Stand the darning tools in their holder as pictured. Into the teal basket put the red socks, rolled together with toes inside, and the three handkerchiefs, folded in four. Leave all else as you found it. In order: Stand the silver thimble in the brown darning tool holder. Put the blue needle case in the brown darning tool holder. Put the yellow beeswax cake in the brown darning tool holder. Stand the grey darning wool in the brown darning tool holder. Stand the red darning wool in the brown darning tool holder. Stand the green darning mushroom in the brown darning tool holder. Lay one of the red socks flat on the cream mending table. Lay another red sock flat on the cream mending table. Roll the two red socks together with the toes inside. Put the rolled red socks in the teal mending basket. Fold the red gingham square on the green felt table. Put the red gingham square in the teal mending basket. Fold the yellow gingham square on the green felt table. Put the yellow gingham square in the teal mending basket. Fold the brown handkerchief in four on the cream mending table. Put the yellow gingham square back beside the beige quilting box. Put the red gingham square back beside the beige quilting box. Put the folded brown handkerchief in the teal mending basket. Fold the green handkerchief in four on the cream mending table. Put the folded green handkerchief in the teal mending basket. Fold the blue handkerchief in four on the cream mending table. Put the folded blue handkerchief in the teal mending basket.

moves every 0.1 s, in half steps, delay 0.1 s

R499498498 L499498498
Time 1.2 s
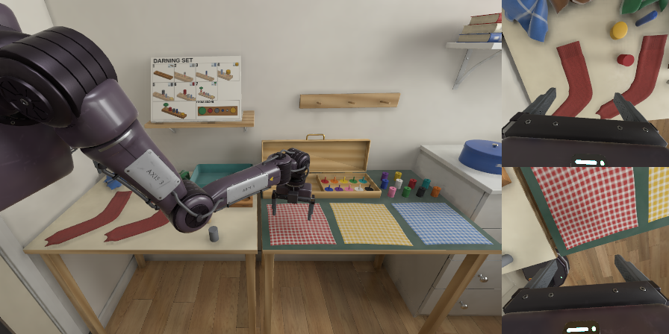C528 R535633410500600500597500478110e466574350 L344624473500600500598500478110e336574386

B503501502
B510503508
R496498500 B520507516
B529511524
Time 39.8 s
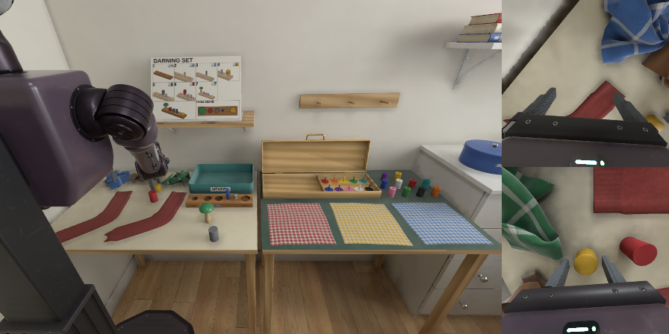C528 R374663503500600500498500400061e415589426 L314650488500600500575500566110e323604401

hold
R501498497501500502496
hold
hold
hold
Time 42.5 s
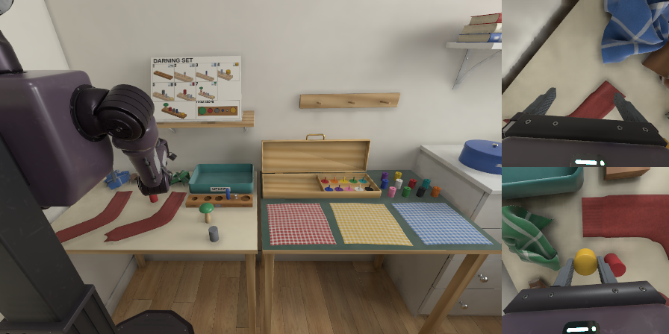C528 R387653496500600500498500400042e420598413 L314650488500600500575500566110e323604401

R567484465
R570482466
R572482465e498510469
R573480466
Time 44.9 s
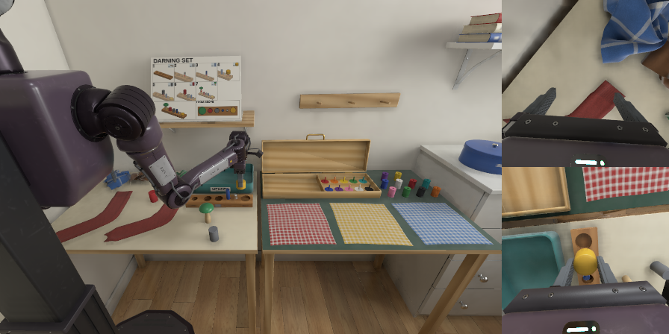C528 R487640476500600500498500400042e438602405 L315649488500600500575500566110e323604401

R512548500
R506544499
R502538499
R499520498
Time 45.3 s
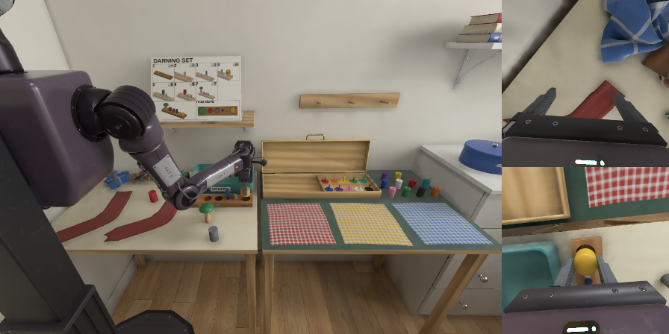C528 R492653476500600499498499400042e444602403 L315649488500600500575500566110e323604401

hold
R499498498
hold
hold
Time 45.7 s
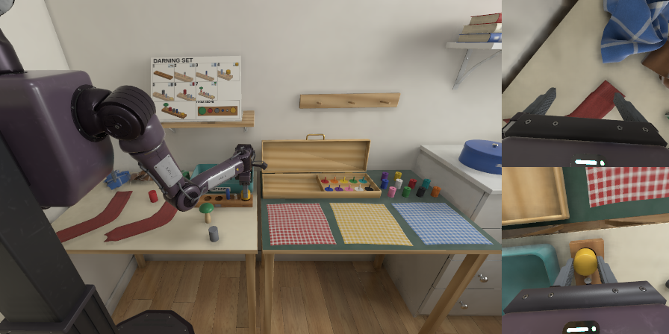C528 R492656476500600500498500400042e445602402 L315649488500600500575500566110e323604401

R495498496
R494500497
R495504496
R496506498
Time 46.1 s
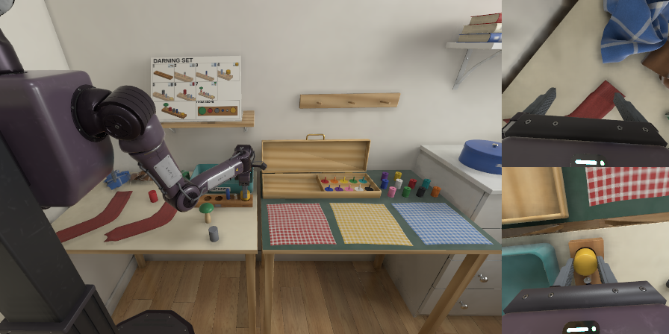C528 R491656476500600500498500400042e445602401 L315649488500600500575500566110e323604401

R499508498
R499508498
R499508498
R499508498
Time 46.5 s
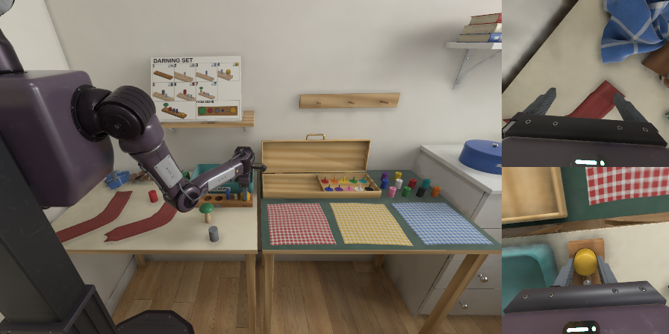C528 R491659476500600500498500400042e445602401 L315649488500600500575500566110e323604401

R499508498
R499506498
R499502498
hold
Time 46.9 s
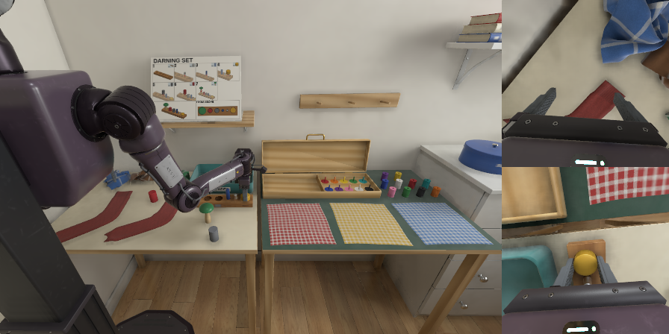C528 R491661476500600500498500400042e446602400 L315649488500600500575500566110e323604401

R496498498
hold
hold
R499498498
R499498498500500500515
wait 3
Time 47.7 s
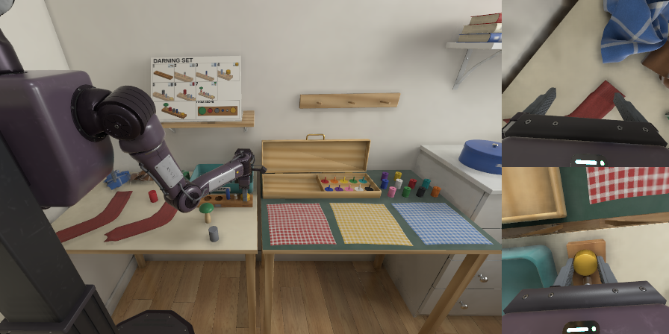C528 R491661476500600500498500400042e446602400 L315649488500600500575500566110e323604401

hold
hold
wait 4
R496498498
hold
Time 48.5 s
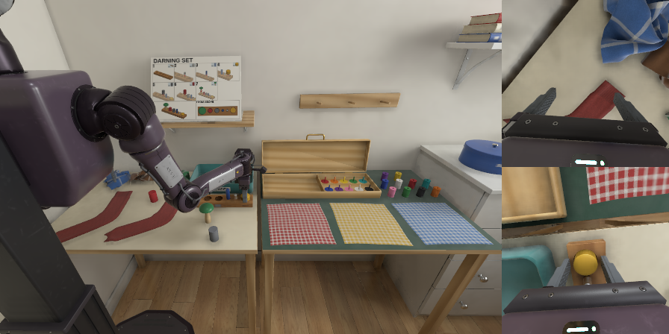C528 R491661476500600500498500400057e446602400 L315649488500600500575500566110e323604401

R496498498
hold
hold
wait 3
Re491504496
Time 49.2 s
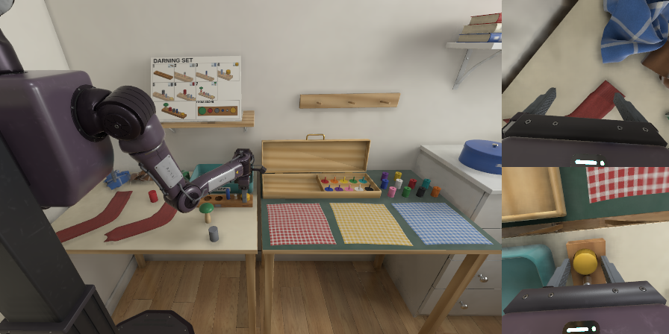C528 R491661476500600500498500400057e446602400 L315649488500600500575500566110e323604401

hold
hold
Re495500499
hold
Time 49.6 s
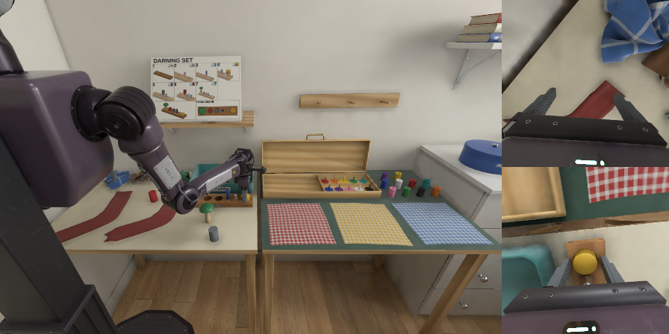C528 R491661476500600500498500400057e444603399 L314650488500600500575500566110e323604401

hold
hold
hold
Re498496513
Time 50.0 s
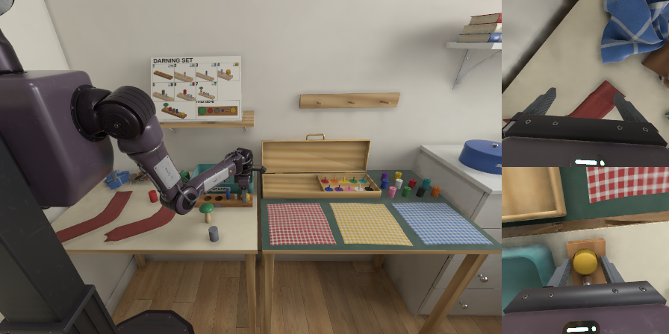C528 R491661476500600500498500400057e443603399 L315650488500600500575500566110e323604401

R498494497
R495476491
R497458483
R496452465500502500500
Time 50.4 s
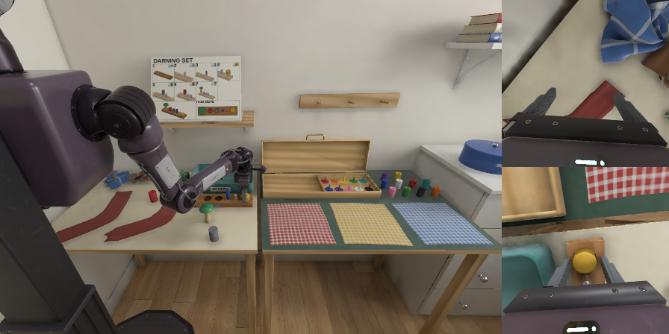C528 R491659476500600500498500400057e443603399 L315650488500600500575500566110e323604401

R492456447500506500500e504508460
R488464433500516500500e503510447
R486472425500524500500
R477478418500528500500
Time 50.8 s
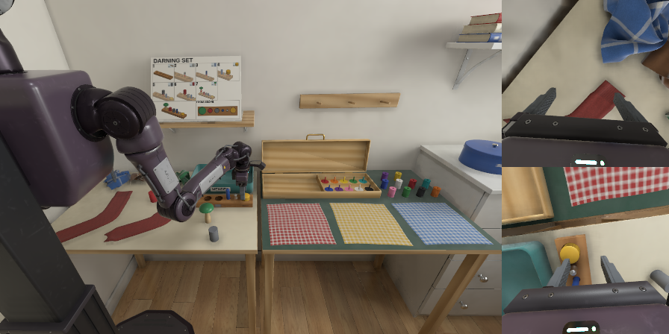C528 R489649465500600500492500400057e443605389 L315650488500600500575500566110e323604401

R473484414498530501500
R467490413498532501500
R463492413500532500500
R456496414500530500500
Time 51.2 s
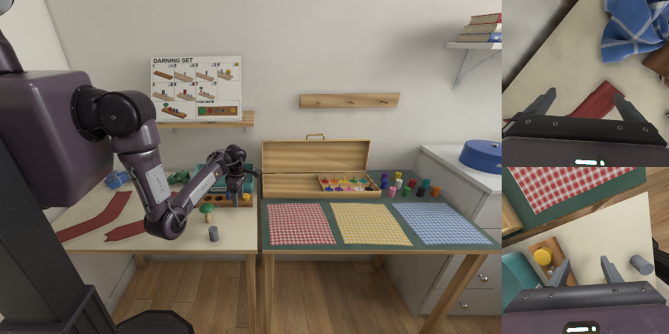C528 R484646447500600500470500405057e440606372 L315649488500600500575500566110e323604401

R454500418498530501500
R452504426498530501500
R450508432500528500500
R449510442500526500500
